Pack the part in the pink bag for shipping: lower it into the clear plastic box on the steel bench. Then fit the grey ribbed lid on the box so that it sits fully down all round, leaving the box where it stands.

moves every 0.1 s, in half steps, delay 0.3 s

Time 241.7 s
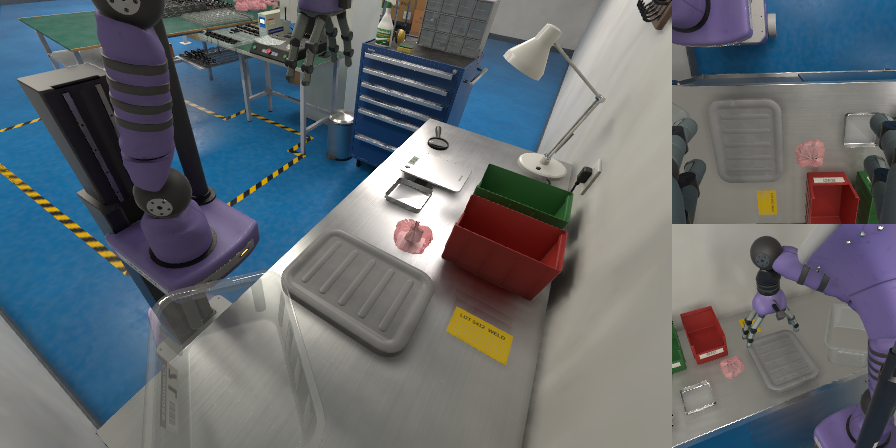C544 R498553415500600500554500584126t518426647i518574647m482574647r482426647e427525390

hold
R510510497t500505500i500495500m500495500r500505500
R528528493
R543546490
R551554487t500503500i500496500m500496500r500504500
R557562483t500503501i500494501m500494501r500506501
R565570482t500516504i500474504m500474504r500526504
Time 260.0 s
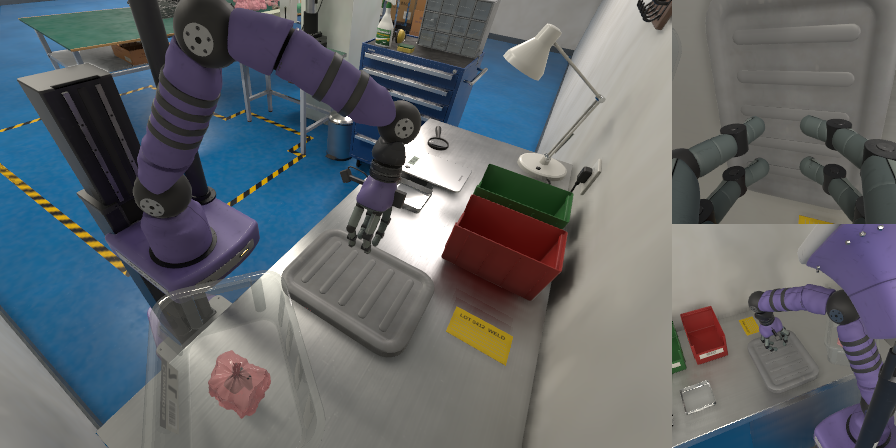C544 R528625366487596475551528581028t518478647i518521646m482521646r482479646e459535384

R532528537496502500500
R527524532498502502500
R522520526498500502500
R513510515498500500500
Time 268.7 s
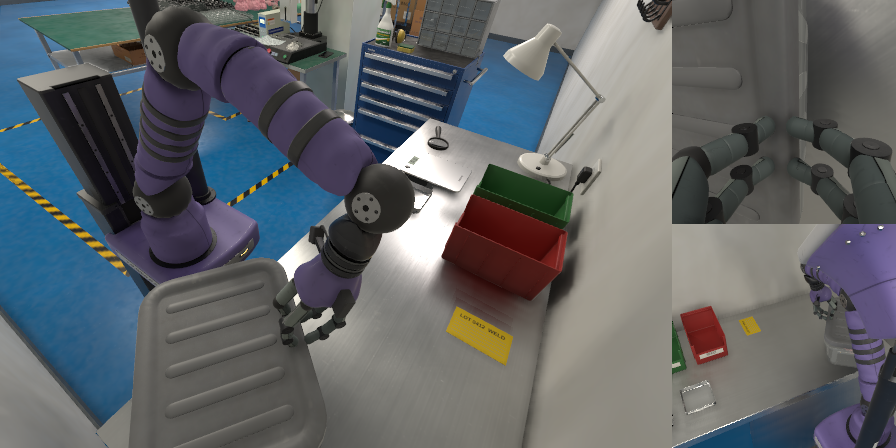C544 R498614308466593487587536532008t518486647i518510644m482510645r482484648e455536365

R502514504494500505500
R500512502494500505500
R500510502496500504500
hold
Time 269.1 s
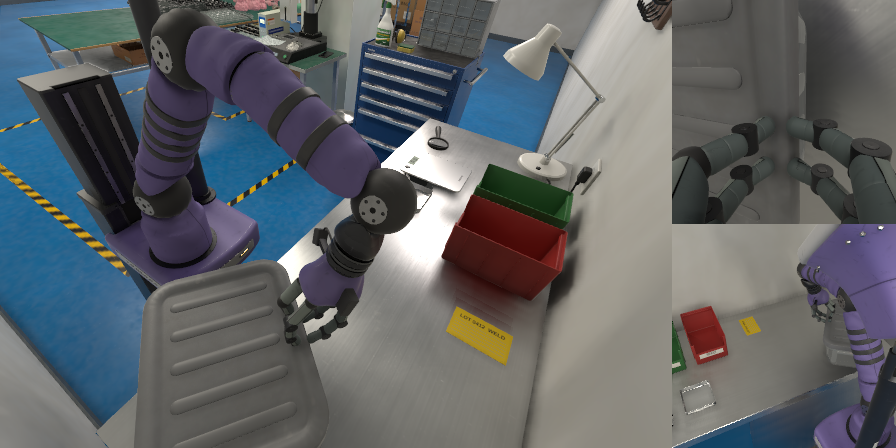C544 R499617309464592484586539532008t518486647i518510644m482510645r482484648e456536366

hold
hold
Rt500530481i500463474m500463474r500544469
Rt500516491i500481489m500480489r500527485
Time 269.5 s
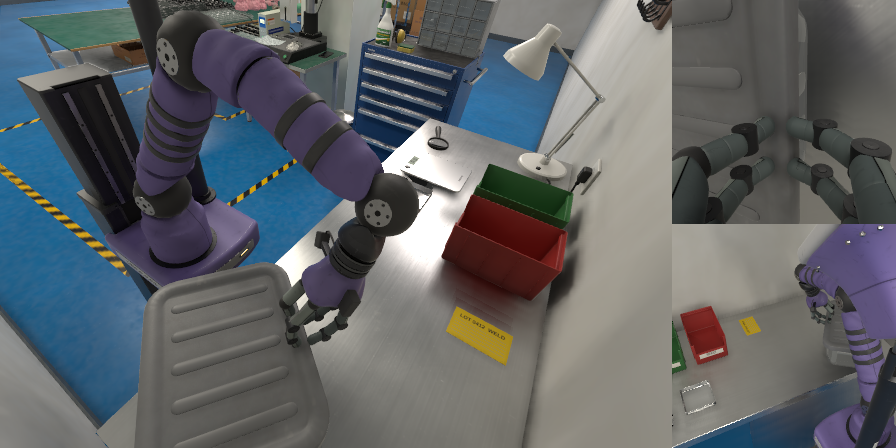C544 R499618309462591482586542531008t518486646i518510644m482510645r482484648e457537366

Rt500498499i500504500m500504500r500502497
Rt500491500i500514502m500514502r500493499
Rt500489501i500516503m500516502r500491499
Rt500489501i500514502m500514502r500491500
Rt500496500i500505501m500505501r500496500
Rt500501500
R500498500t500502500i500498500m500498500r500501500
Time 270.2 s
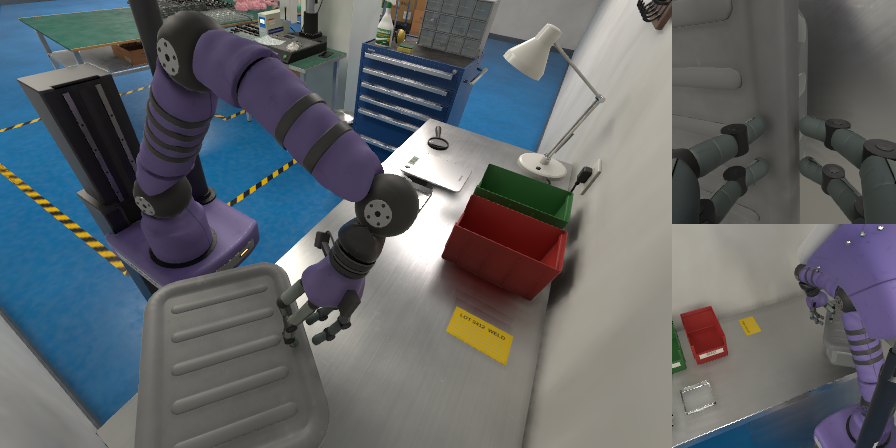C544 R499618309462591482585542531029t518477647i518522646m482522646r482478646e457537366

R500496500
R498486500502500496500i500499500
R494468499503500492500
R481460494507500487500
R464466485510500481500
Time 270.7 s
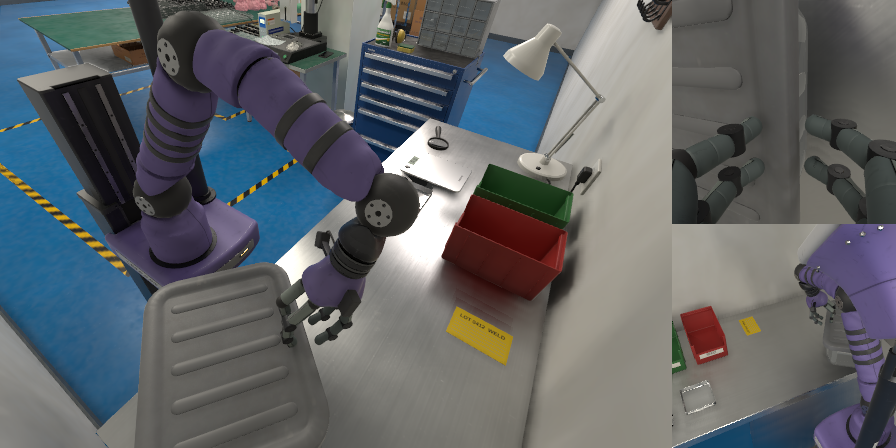C544 R499618309462591482585542531032t518476647i518524647m482524647r482476646e457537366

R444478479512500477500
R431490474512500473500
R429498472514498473500
R433500474514498475500
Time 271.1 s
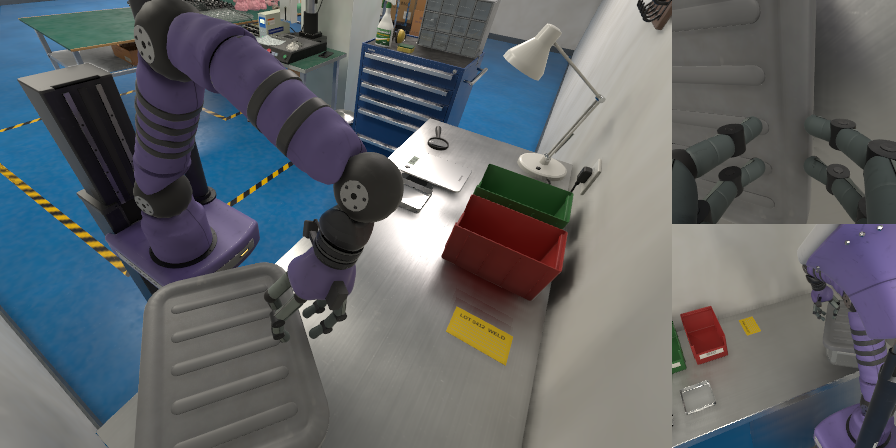C544 R495611308471595487589532533031t518476647i518524647m482524647r482476646e449533367

R440504477510500479500
R448508481506500483500
R460516484505500489500
R475526490
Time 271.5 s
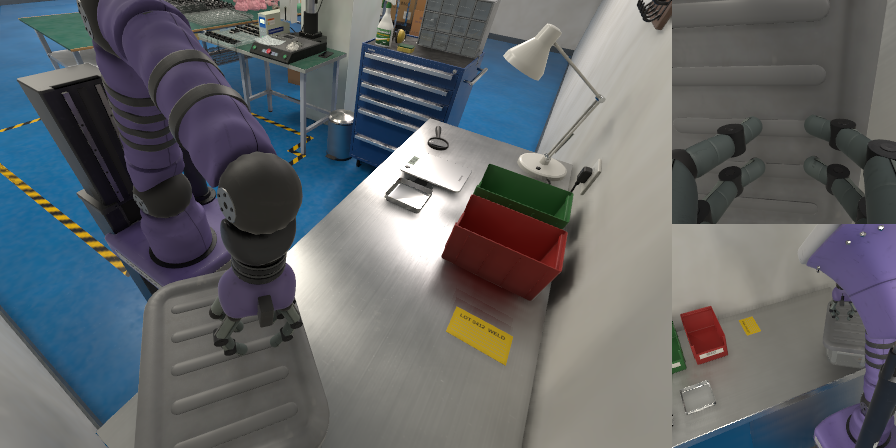C544 R480610302491600496593509535031t518476647i518524647m482523647r482476646e435528367

R487528495
R496524498
R500522500
R500520502
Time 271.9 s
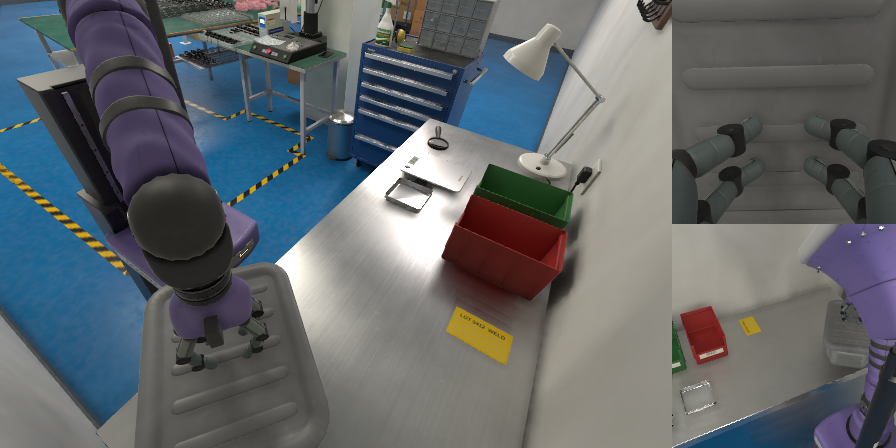C544 R472614299500600500593500536031t518476647i518523647m482523647r482476646e431527367

R500522502
R500524500
R500524500m500501500
R500530502i500501501
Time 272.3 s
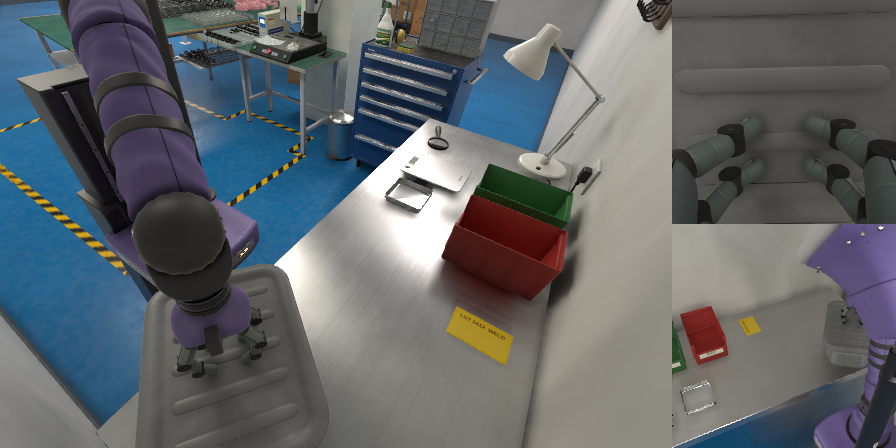C544 R471618299500600500593500536031t518476646i518523647m482523647r482476646e431527366

R500532502m500501501r500500501
Rt500502500i500496500m500496500r500504500
Rt500508498i500489497m500488497r500512497
Rt500513496i500481494m500480494r500519494
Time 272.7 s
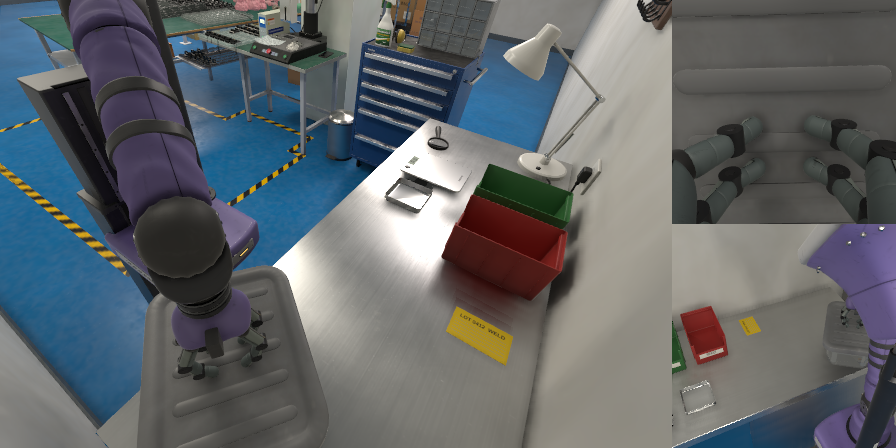C544 R471619299500600499593500536031t518477646i518523646m482523646r482477646e432528366

Rt500514496i500481494m500481494r500519494
R507514505t500507500i500493498m500493498r500507498
R507486507t500484506i500519506m500519506r500481506
R501456508t500462507i500544508m500543507r500457507
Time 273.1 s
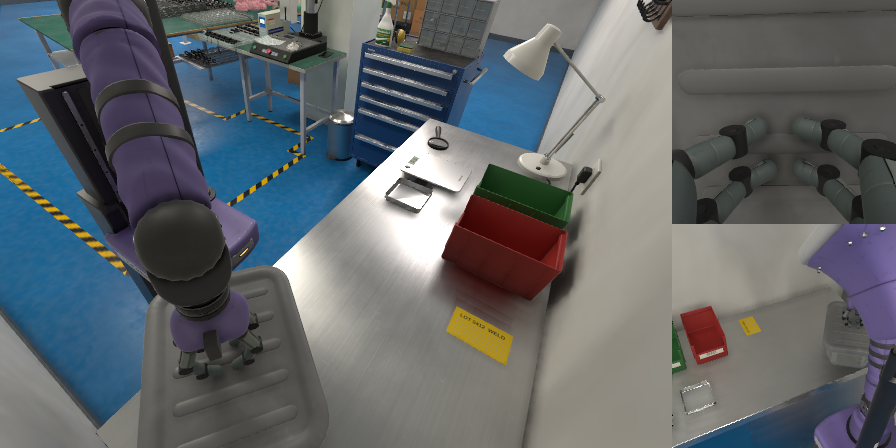C544 R470620298499600500593501536012t518483643i518511642m482510642r482489642e432528365

R493430511t500457503i500549505m500549504r500452504
R488422517i500535500
R484424524m500518498
R480430528
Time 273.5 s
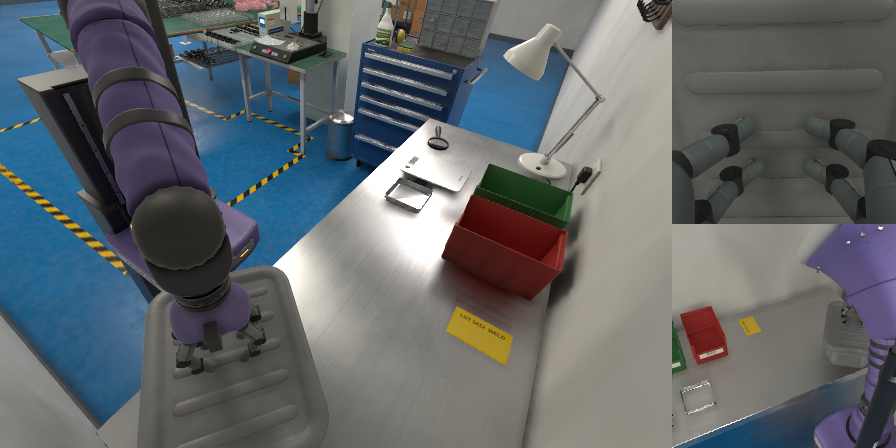C544 R471614300499600500593501536053t518463648i518532648m482532648r482467648e431527367

R477438528
R477448528
R479456528
R486468521
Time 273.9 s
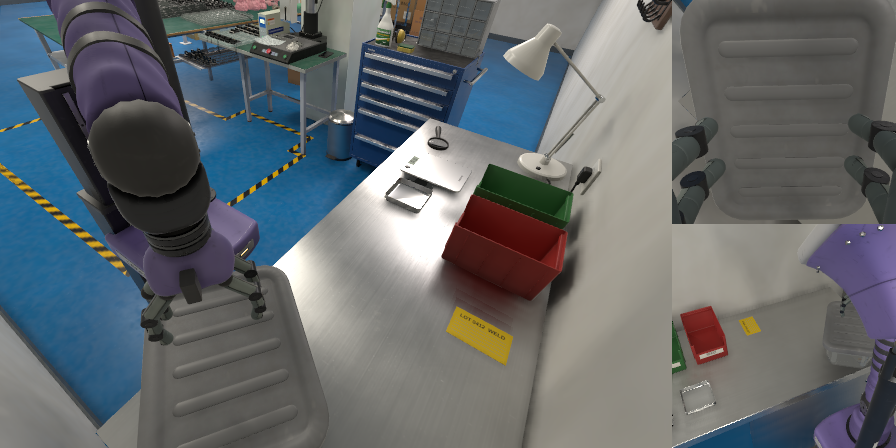C544 R467598305500600500593500536099t518442647i518557647m482558647r482443647e423525374

R493486511
R498498502
hold
hold
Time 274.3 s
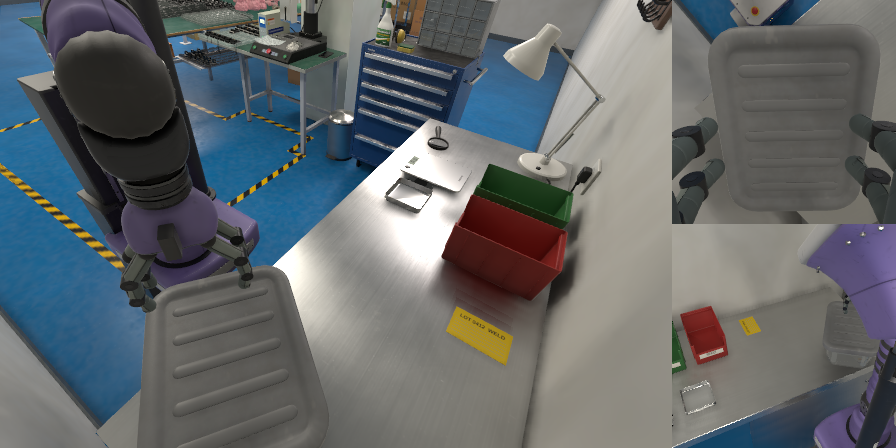C544 R463589310500600500593500536100t518442647i518558647m482558647r482442647e417524379

hold
hold
hold
hold
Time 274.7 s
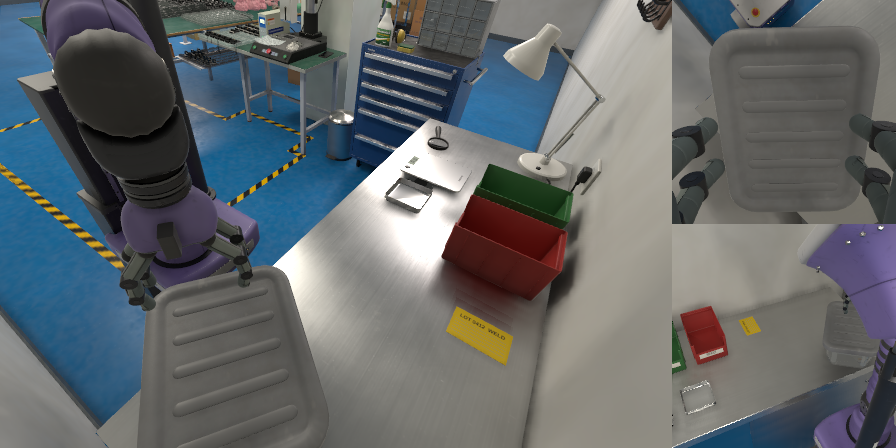C544 R463590310500600500593500536100t518442647i518558647m482558647r482442647e417524380

hold
hold
hold
hold
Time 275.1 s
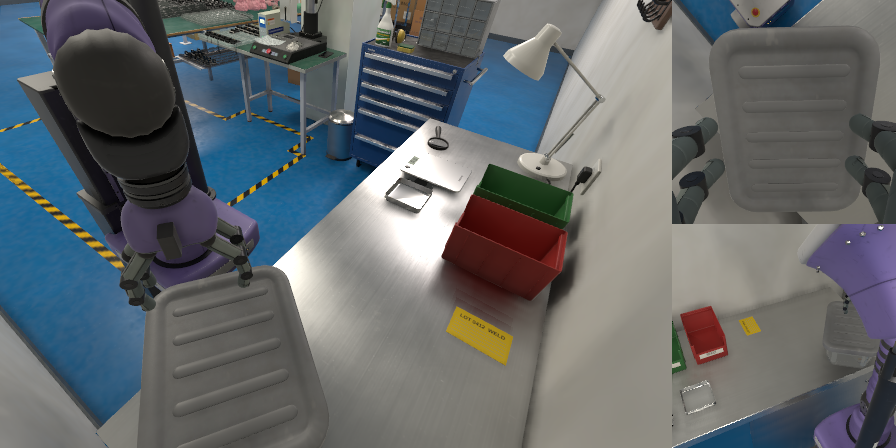C544 R463590310500600500593500536100t518442647i518558647m482558647r482442647e417524380

done
